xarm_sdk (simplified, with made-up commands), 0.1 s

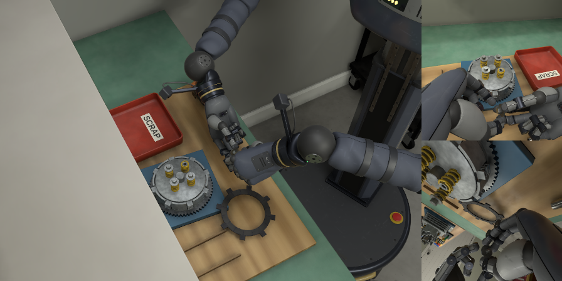R 451 -171 127, 42 88 21, 9 19 -98, 13, tips 15 32 124, 24 61 126, 7 59 126, -10 42 58, -22 41 53. L 462 -151 137, -33 -55 -77, -92 38 12, 11, tips 15 -28 124, 15 -66 125, 7 -43 74, -10 -40 66, -21 -39 59. Base. Camera 999 203 1117, -44 -36 -82, -63 78 0
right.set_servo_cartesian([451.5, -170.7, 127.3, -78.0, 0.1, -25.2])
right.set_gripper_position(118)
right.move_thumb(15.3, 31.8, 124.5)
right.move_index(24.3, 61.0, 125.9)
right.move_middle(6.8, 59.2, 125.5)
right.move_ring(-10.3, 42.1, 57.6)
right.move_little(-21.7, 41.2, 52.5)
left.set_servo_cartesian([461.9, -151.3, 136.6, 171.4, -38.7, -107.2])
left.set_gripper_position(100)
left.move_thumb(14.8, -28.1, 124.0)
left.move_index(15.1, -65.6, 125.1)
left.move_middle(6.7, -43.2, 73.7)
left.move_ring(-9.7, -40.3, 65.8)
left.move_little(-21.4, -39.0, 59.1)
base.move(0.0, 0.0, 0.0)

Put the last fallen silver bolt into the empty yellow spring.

right.set_servo_cartesian([451.4, -170.7, 127.5, -78.0, 0.1, -25.2])
right.set_gripper_position(0)
right.move_thumb(16.7, 41.8, 121.6)
right.move_index(23.0, 54.9, 124.1)
right.move_middle(6.5, 54.6, 123.8)
right.move_ring(-10.6, 41.6, 57.2)
right.move_little(-21.1, 40.4, 53.2)
left.set_servo_cartesian([460.8, -153.6, 135.5, 171.4, -38.7, -107.2])
left.set_gripper_position(77)
left.move_thumb(15.2, -29.7, 124.0)
left.move_index(15.5, -63.9, 125.0)
left.move_middle(6.6, -43.3, 73.8)
left.move_ring(-9.8, -40.4, 65.6)
left.move_little(-21.2, -39.1, 59.1)
base.move(0.2, -0.1, 0.0)
